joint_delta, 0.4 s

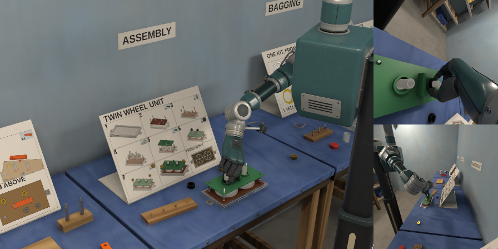R joints 45 47 -89 109 84 -42 -88, 333 -12 68, 27 22 -94, -64 77 0, 12, tips 14 27 125, 15 65 126, 7 45 65, -10 42 57, -22 41 53. Torso joints 843. Base. Camera -258 1300 980, 44 -78 -45, -87 -50 1

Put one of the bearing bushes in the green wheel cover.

R500500500500499499501504t500497500i500503500m500500500r500499500l500500500 B500500500
